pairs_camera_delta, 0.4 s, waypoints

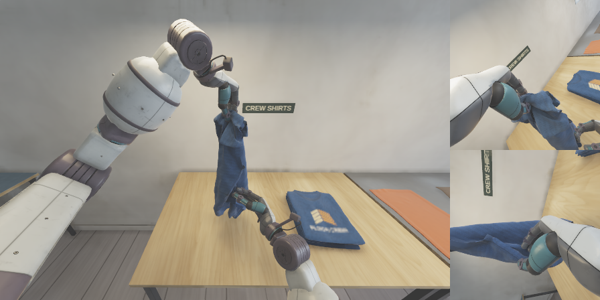R 54 181 615, -86 -45 24, 29 -5 95, 28, tips 22 34 153, 30 82 155, 6 83 154. L 13 -123 548, 8 80 60, -50 55 -67, 3, tips 23 -49 151, 30 -73 154, 6 -73 153. Base. Head 0 28. Camera 769, 0 -88 -47

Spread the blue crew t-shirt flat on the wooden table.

R: position x=+0 y=+1 z=+0 grip=+1 thumb thumb_x=+0 thumb_y=-1 thumb_z=+0 middle middle_x=+0 middle_y=-1 middle_z=+0 | L: position x=+0 y=+0 z=+0 rotation rx=+0.0 ry=+0.0 rz=+0.0 grip=-3 thumb thumb_x=+1 thumb_y=-20 thumb_z=-8 index index_x=+0 index_y=+15 index_z=-5 middle middle_x=+1 middle_y=+5 middle_z=-2 | base forward=+0 left=+0 turn_left=+0.0 | head pan=+0.0 tilt=-0.1
